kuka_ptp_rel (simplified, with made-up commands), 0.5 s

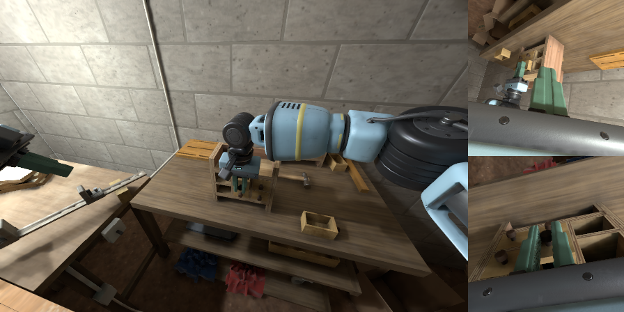R joints 130 10 -106 77 104 -80 78, 558 -28 958, 4 -2 -100, 25 97 -1, 15. L joints 72 63 -7 100 108 -99 -36, 478 373 1106, 26 -66 -71, 93 36 0, 0. Torso joints 407. Base. Head -1 35. Camera 202 -2 1330, 82 -2 -57, -2 -100 0

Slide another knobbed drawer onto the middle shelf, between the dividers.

R: PTP_REL {A1 -0.62, A2 -0.54, A3 0.23, A4 -3.02, A5 -0.08, A6 -0.56, A7 -2.29}
R: GRIP(12.3)
